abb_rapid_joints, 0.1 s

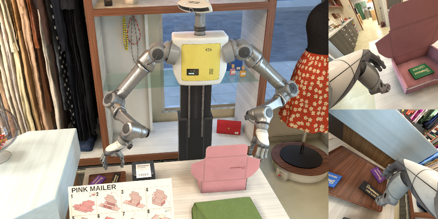R joints 5 47 -29 108 12 -107 121, 466 -489 102, 0 1 -100, 0 -100 -1, 66, tips 12 10 134, 25 92 136, 7 92 135, -11 93 132. L joints -1 51 -41 127 9 -56 75, 463 238 132, 2 -34 -94, -99 -12 3, 49, tips 13 -18 134, 25 -84 135, 7 -84 135, -12 -85 132. Torso joints 921. Base. Camera 1850 -230 1118, -89 1 -45, 2 100 -3
T_ROB_R: MoveAbsJ [5.4,46.5,-29.5,107.6,11.7,-106.6,120.7], vmax, fine, tool0;
T_ROB_R: g_MoveTo 65.9;
T_ROB_R: Set_thumb [11.9,9.8,133.8];
T_ROB_R: Set_index [24.6,91.9,135.8];
T_ROB_R: Set_middle [6.6,91.7,135.4];
T_ROB_R: Set_ring [-11.3,92.7,131.5];
T_ROB_L: MoveAbsJ [-1.2,51.3,-40.9,127.1,9.2,-55.6,75.0], vmax, fine, tool0;
T_ROB_L: g_MoveTo 49.2;
T_ROB_L: Set_thumb [13.3,-18.2,133.9];
T_ROB_L: Set_index [25.1,-83.5,135.3];
T_ROB_L: Set_middle [6.8,-83.6,135.0];
T_ROB_L: Set_ring [-11.6,-84.8,131.7];
Set_torso [920.8];
Set_base [0.0,0.0,0.0];

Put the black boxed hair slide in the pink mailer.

T_ROB_R: MoveAbsJ [6.0,44.2,-30.1,102.7,10.6,-106.0,124.1], vmax, fine, tool0;
T_ROB_R: g_MoveTo 66.0;
T_ROB_R: Set_thumb [11.8,9.9,133.8];
T_ROB_R: Set_index [24.5,91.9,135.8];
T_ROB_R: Set_middle [6.6,91.5,135.4];
T_ROB_R: Set_ring [-11.3,92.8,131.5];
T_ROB_L: MoveAbsJ [-1.2,51.4,-40.9,127.2,9.2,-55.7,75.1], vmax, fine, tool0;
T_ROB_L: g_MoveTo 49.7;
T_ROB_L: Set_thumb [13.4,-18.6,133.9];
T_ROB_L: Set_index [25.1,-83.9,135.3];
T_ROB_L: Set_middle [6.8,-83.4,135.0];
T_ROB_L: Set_ring [-11.6,-85.3,131.7];
Set_base [0.0,0.1,0.0];
